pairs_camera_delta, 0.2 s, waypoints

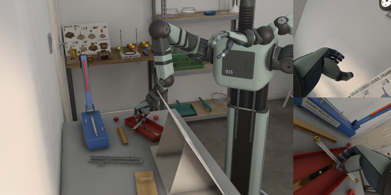R -26 114 1643, 1 93 38, -91 -15 39, 8, tips 13 29 104, 20 50 105, 6 50 105, -8 34 51. L 247 -171 1212, -71 71 3, 63 62 47, 49, tips 12 -8 104, 17 -70 105, 4 -70 105, -11 -71 102. Base. Camera 755, -4 -93 -37

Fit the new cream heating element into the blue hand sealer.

R: position x=-1 y=-4 z=-1 grip=-8 thumb thumb_x=+1 thumb_y=+8 thumb_z=-3 index index_x=-1 index_y=-5 index_z=-2 middle middle_x=+0 middle_y=-5 middle_z=-2 ring ring_x=+0 ring_y=+0 ring_z=-2 | L: position x=+0 y=+0 z=+0 rotation rx=-0.2 ry=+0.0 rz=+0.0 grip=+1 thumb thumb_x=+0 thumb_y=+0 thumb_z=+0 index index_x=+0 index_y=+0 index_z=+0 middle middle_x=+0 middle_y=+0 middle_z=+0 ring ring_x=+0 ring_y=+0 ring_z=+0 | base forward=+0 left=+0 turn_left=+0.0
